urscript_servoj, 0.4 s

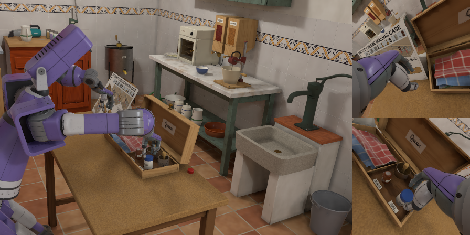R joints 129 38 -117 103 68 -42 53, 558 -76 97, -6 2 -100, 90 43 -4, 52, tips 15 13 124, 24 80 126, 6 81 126, -10 40 66. L joints 119 80 -90 112 59 -72 61, 515 393 173, 0 0 -100, -92 -40 0, 36, tips 15 -21 124, 21 -72 126, 4 -72 126, -12 -73 121. Torso joints 414. Base. Camera -152 -1452 877, 49 80 -35, 86 -50 8
servoj([2.2580, 0.6576, -2.0406, 1.7927, 1.1888, -0.7360, 0.9252]) # right
rq_move(117) # right
set_thumb([0.015, 0.013, 0.124]) # right
set_index([0.024, 0.080, 0.126]) # right
set_middle([0.006, 0.081, 0.126]) # right
set_ring([-0.010, 0.040, 0.066]) # right
servoj([2.0832, 1.3891, -1.5692, 1.9547, 1.0319, -1.2497, 1.0647]) # left
rq_move(159) # left
set_thumb([0.015, -0.021, 0.124]) # left
set_index([0.021, -0.072, 0.126]) # left
set_middle([0.004, -0.072, 0.126]) # left
set_ring([-0.012, -0.073, 0.121]) # left
set_torso([0.414])
set_base([0.000, 0.000, 0.0000])

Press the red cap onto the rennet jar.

servoj([2.3104, 0.7362, -2.0493, 1.7660, 1.2417, -0.7504, 0.8999]) # right
set_thumb([0.015, 0.014, 0.124]) # right
set_middle([0.006, 0.080, 0.126]) # right
servoj([2.0872, 1.3900, -1.5662, 1.9557, 1.0347, -1.2535, 1.0624]) # left
rq_move(160) # left
set_ring([-0.013, -0.072, 0.122]) # left
set_torso([0.412])
